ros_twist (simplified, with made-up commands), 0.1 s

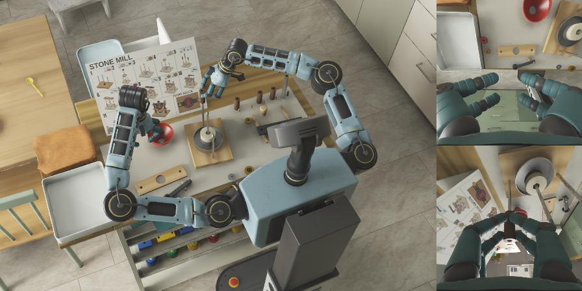R 562 72 229, 12 44 -89, -96 26 0, 2, tips 19 -10 129, 19 8 128, -19 17 131, -19 -16 131. L 401 361 300, 0 0 -100, 0 -100 0, 28, tips 19 23 110, 19 -22 109, -19 -22 109, -19 22 109. Base. Camera -529 487 1649, 51 -21 -83, -38 -92 1

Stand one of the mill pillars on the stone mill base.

right_twist: {linear: {x: 0.000, y: -0.003, z: -0.098}, angular: {x: 0.00, y: 0.00, z: 0.00}}
right_gripper: {position: 0.005}
right_thumb: {thumb_x: 0.000, thumb_y: 0.029, thumb_z: -0.010}
right_index: {index_x: 0.000, index_y: -0.041, index_z: -0.024}
right_middle: {middle_x: 0.000, middle_y: -0.037, middle_z: -0.014}
right_ring: {ring_x: 0.000, ring_y: 0.046, ring_z: -0.018}
left_twist: {linear: {x: 0.000, y: 0.000, z: 0.000}, angular: {x: 0.00, y: 0.00, z: 0.00}}
left_gripper: {position: 0.029}
left_thumb: {thumb_x: 0.000, thumb_y: 0.000, thumb_z: 0.000}
left_index: {index_x: 0.000, index_y: 0.000, index_z: 0.000}
left_middle: {middle_x: 0.000, middle_y: 0.000, middle_z: 0.000}
left_ring: {ring_x: 0.000, ring_y: 0.000, ring_z: 0.000}
cmd_vel: {linear: {x: 0.000, y: 0.000}, angular: {z: 0.00}}
